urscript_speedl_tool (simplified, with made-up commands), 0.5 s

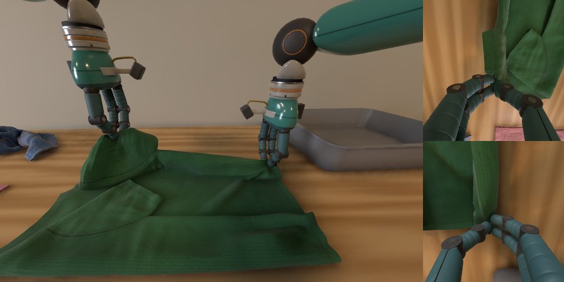R 143 201 307, -1 100 1, -6 -1 100, 0, tips 0 -10 146, 12 3 146, -12 3 148. L -206 124 296, 0 100 -1, 5 -1 -100, 0, tips 0 7 146, 12 -5 146, -12 -5 147. Base. Head -3 27. Camera 248, 0 45 89, 100 0 0

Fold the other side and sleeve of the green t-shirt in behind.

right: speedl(in_tool([-0.001, -0.021, 0.006, 0.00, 0.00, 0.00]), a=5)
right: rq_move(255)
right: set_thumb([0.000, 0.000, 0.000])
right: set_index([0.000, 0.000, 0.000])
right: set_middle([0.000, 0.000, 0.000])
left: speedl(in_tool([0.000, 0.077, 0.033, 0.00, 0.00, 0.00]), a=5)
left: rq_move(255)
left: set_thumb([0.000, 0.000, 0.000])
left: set_index([0.000, 0.000, 0.000])
left: set_middle([0.000, 0.000, 0.000])
set_base([0.000, 0.000, 0.000])
set_head([0.00, 0.00])
